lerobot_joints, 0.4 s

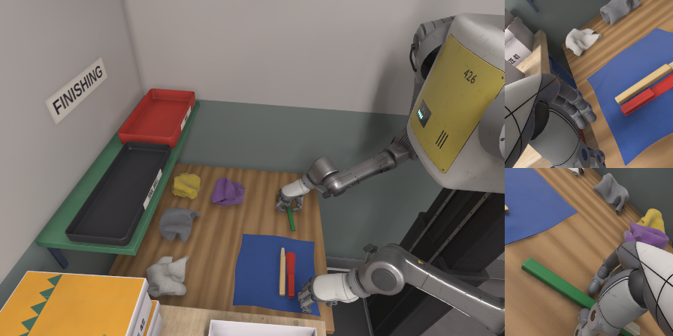R joints -20 13 -31 101 -14 -44 26, 375 -182 4, -1 0 -100, 99 16 -1, 13, tips 16 30 122, 18 71 124, 7 47 80, -10 44 71. L joints -30 22 -36 123 -22 -57 40, 310 210 102, 0 0 -100, -100 0 0, 40, tips 14 -23 134, 25 -79 136, 6 -79 136, -12 -79 131. Torso joints 937. Base. Camera 495 572 885, 3 -75 -66, -100 -8 4
{"right_j1.pos": -20.0, "right_j2.pos": 13.0, "right_j3.pos": -31.1, "right_j4.pos": 101.3, "right_j5.pos": -13.8, "right_j6.pos": -43.5, "right_j7.pos": 25.8, "right_grip.pos": 12, "right_thumb_x.pos": 16.3, "right_thumb_y.pos": 30.1, "right_thumb_z.pos": 122.2, "right_index_x.pos": 17.8, "right_index_y.pos": 71.0, "right_index_z.pos": 123.5, "right_middle_x.pos": 6.8, "right_middle_y.pos": 46.9, "right_middle_z.pos": 80.3, "right_ring_x.pos": -10.5, "right_ring_y.pos": 44.0, "right_ring_z.pos": 71.4, "left_j1.pos": -29.5, "left_j2.pos": 22.3, "left_j3.pos": -36.0, "left_j4.pos": 123.5, "left_j5.pos": -21.6, "left_j6.pos": -56.8, "left_j7.pos": 40.3, "left_grip.pos": 38, "left_thumb_x.pos": 14.0, "left_thumb_y.pos": -22.9, "left_thumb_z.pos": 134.1, "left_index_x.pos": 24.8, "left_index_y.pos": -78.5, "left_index_z.pos": 135.6, "left_middle_x.pos": 6.2, "left_middle_y.pos": -78.7, "left_middle_z.pos": 135.7, "left_ring_x.pos": -11.7, "left_ring_y.pos": -79.1, "left_ring_z.pos": 131.5, "t1.pos": 936.6, "forward.pos": 0.0, "left.pos": 0.0, "turn_left.pos": 0.0}

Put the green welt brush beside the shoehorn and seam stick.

{"right_j1.pos": -19.9, "right_j2.pos": 13.1, "right_j3.pos": -31.1, "right_j4.pos": 101.3, "right_j5.pos": -13.7, "right_j6.pos": -43.5, "right_j7.pos": 25.8, "right_grip.pos": 5, "right_thumb_x.pos": 17.3, "right_thumb_y.pos": 35.1, "right_thumb_z.pos": 122.2, "right_index_x.pos": 18.8, "right_index_y.pos": 65.9, "right_index_z.pos": 123.5, "right_middle_x.pos": 6.4, "right_middle_y.pos": 47.2, "right_middle_z.pos": 79.7, "right_ring_x.pos": -10.5, "right_ring_y.pos": 44.1, "right_ring_z.pos": 71.5, "left_j1.pos": -29.5, "left_j2.pos": 22.3, "left_j3.pos": -36.0, "left_j4.pos": 123.5, "left_j5.pos": -21.6, "left_j6.pos": -56.8, "left_j7.pos": 40.3, "left_grip.pos": 38, "left_thumb_x.pos": 14.1, "left_thumb_y.pos": -22.7, "left_thumb_z.pos": 134.1, "left_index_x.pos": 24.7, "left_index_y.pos": -78.6, "left_index_z.pos": 135.6, "left_middle_x.pos": 6.2, "left_middle_y.pos": -78.8, "left_middle_z.pos": 135.7, "left_ring_x.pos": -11.7, "left_ring_y.pos": -79.1, "left_ring_z.pos": 131.4, "t1.pos": 936.6, "forward.pos": 0.0, "left.pos": 0.0, "turn_left.pos": 0.0}
